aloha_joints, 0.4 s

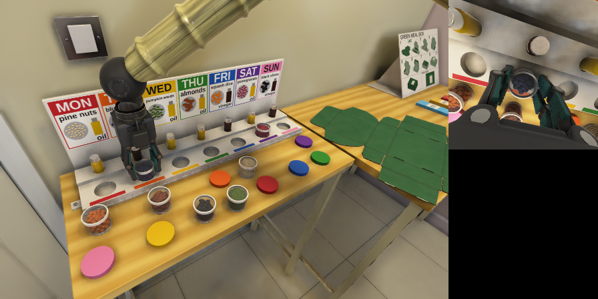R joints 117 -1 39 77 -43 -54 64, 832 102 913, 0 0 -100, -26 -97 0, 50. Torso joints 648. Base. Camera 389 299 1328, 51 -60 -62, -73 -68 5
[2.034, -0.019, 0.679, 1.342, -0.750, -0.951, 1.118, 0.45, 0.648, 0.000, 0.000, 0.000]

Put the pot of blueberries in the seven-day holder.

[2.033, -0.019, 0.673, 1.343, -0.742, -0.941, 1.113, 0.61, 0.648, 0.000, 0.000, 0.000]
